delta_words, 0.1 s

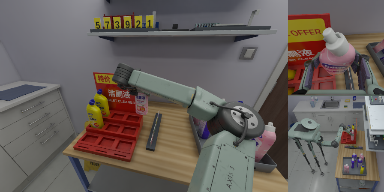R -12 266 571, 25 61 75, 95 0 -32, 76. Base. Camera 556, 0 46 89, 100 0 0

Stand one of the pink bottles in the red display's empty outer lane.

R left 46 down 22 away 15 ccw 4 close 16
